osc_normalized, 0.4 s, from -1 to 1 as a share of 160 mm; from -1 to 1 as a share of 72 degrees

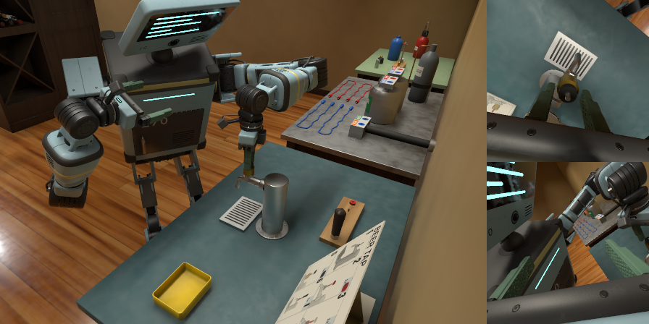R 355 -83 1201, -46 88 -7, 82 40 -40, 110. L 440 171 987, 0 0 -100, -79 62 0, 40. Base. Camera 1204 -208 1533, -76 36 -54, 41 91 2

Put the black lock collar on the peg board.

[0.000, 0.000, 0.000, 0.000, 0.000, 0.000, -1.00, 0.005, -0.001, 0.003, 0.001, 0.000, -0.655, 0.27, 0.000, 0.000, 0.000]
